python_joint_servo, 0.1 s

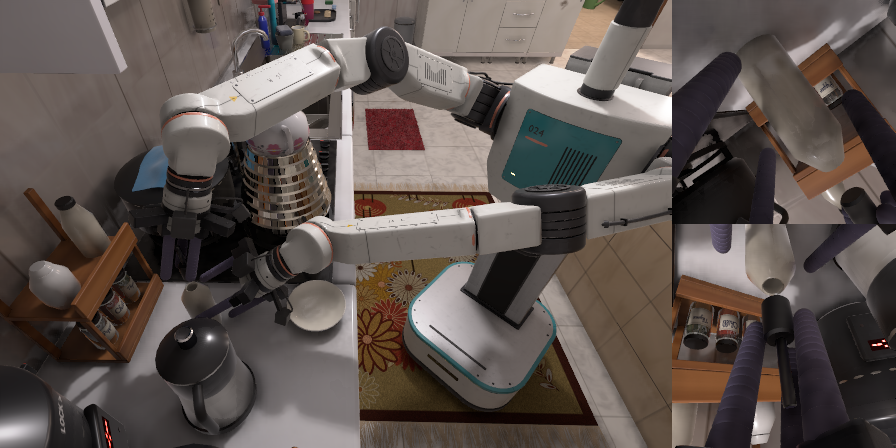R joints 121 15 27 39 126 74 134, 890 -313 173, 41 1 -91, -46 86 -20, 27. L joints 96 -21 59 31 -80 -28 12, 862 -302 58, 70 -47 -53, 70 57 42, 92. Torso joints 661. Camera 954 142 647, -49 -52 -70, -72 69 0
right.servo_j([2.118, 0.269, 0.479, 0.684, 2.207, 1.293, 2.336])
right.gripper.move(0.027)
left.servo_j([1.683, -0.372, 1.030, 0.544, -1.404, -0.489, 0.204])
left.gripper.move(0.092)
torso.move(0.661)

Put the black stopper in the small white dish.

right.servo_j([2.119, 0.269, 0.479, 0.685, 2.207, 1.292, 2.337])
right.gripper.move(0.013)
left.servo_j([1.685, -0.370, 1.028, 0.548, -1.403, -0.489, 0.206])
